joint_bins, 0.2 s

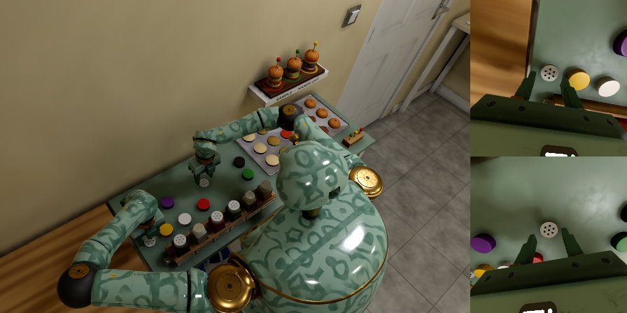R joints 102 9 -112 78 -105 83 -136, 513 -21 43, 0 0 -100, 0 -100 0, 50. L joints 106 57 -117 117 109 -83 84, 421 268 43, 0 0 -100, 0 -100 0, 50. Torso joints 317. Base. Camera -96 442 1144, 44 -44 -78, -62 -78 9

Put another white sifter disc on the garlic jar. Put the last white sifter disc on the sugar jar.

123 127 127 126 126 124 129 115 122 125 128 125 122 133 128 116 128 128 128 128
